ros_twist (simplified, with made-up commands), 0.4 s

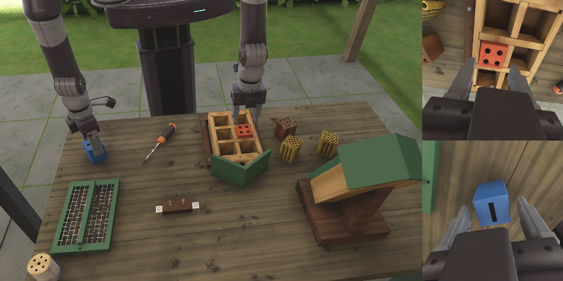R 353 -353 68, 1 -1 -100, -95 -32 0, 76. L 460 119 127, -1 0 -100, -21 -98 1, 55. Base. Camera 1106 -220 763, -66 23 -71, 33 95 0

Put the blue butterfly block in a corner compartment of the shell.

right_twist: {linear: {x: 0.001, y: 0.000, z: 0.000}, angular: {x: 0.01, y: 0.00, z: 0.00}}
right_gripper: {position: 0.045}
left_twist: {linear: {x: 0.000, y: 0.000, z: 0.000}, angular: {x: 0.00, y: 0.00, z: 0.00}}
left_gripper: {position: 0.055}
cmd_vel: {linear: {x: 0.000, y: 0.000}, angular: {z: 0.000}}
